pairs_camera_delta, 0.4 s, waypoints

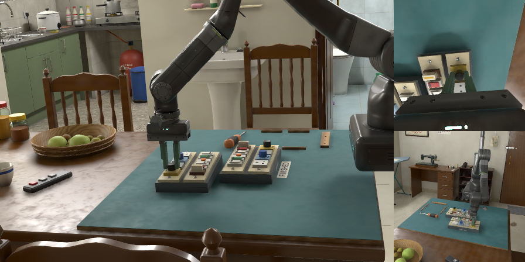R -70 91 1575, 7 96 26, -98 1 21, 21. Base. Camera 573, -7 -96 -26

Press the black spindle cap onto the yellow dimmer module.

position x=+0 y=-1 z=-1 grip=+27 | base forward=+0 left=+0 turn_left=+0.0
